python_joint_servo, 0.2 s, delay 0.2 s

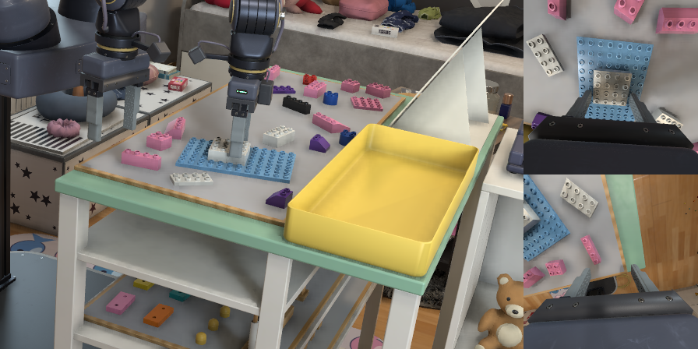R joints -12 31 -32 125 -12 23 6, 354 -301 75, 0 0 -100, -18 -98 0, 74. L joints -19 80 30 61 -53 65 -104, 513 -148 43, 0 0 -100, -26 97 0, 70. Torso joints 534. Base. Camera 1007 -1461 545, -30 88 -37, 92 36 12
right.servo_j([-0.206, 0.541, -0.551, 2.178, -0.217, 0.395, 0.112])
right.gripper.move(0.074)
left.servo_j([-0.328, 1.400, 0.526, 1.062, -0.931, 1.132, -1.807])
left.gripper.move(0.070)
torso.move(0.534)
base.move(0.000, 0.000, 0.000)

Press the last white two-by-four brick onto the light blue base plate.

right.servo_j([-0.331, 0.636, -0.511, 2.101, -0.157, 0.433, 0.236])
left.servo_j([-0.276, 1.293, 0.495, 1.197, -0.901, 1.097, -1.628])
left.gripper.move(0.074)
